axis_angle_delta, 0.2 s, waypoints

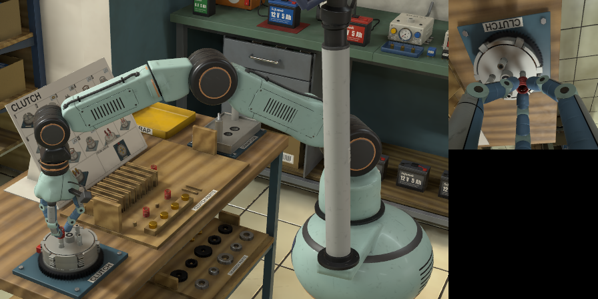R 487 430 123, 1 -1 -100, 61 79 0, 13, tips 0 -15 146, 12 7 147, -13 7 146. Base. Camera -476 1502 1049, 41 -79 -46, -88 -47 3

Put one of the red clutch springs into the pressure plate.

position: 0.2 0.0 -0.2; rotation: 0.68 0.26 -0.68 0.2; gripper: 0.0; thumb: 0.0 0.8 -0.4; index: -0.6 -0.6 -0.4; middle: 0.5 -0.4 -0.2
base: 0.0 0.0 0.0
